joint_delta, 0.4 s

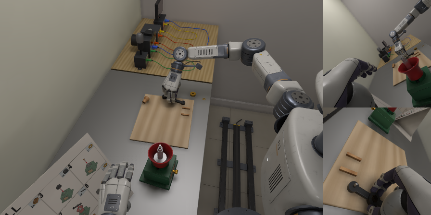R joints 95 72 -105 79 131 -72 -81, 517 -422 28, 0 0 -100, 20 98 0, 23, tips 15 26 125, 24 64 126, 6 64 126, -10 40 66, -22 39 60. L joints 58 52 -38 98 123 -64 -47, 539 149 203, 10 -57 -82, -15 81 -57, 96, tips 15 12 123, 21 -106 124, 4 -106 125, -13 -107 122, -28 -104 102. Torso joints 627. Base. Camera 375 408 835, 17 -67 -72, -97 -24 0

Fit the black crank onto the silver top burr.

R509502507502497488510482t501520495i499493498m500490497r500500496l501500497
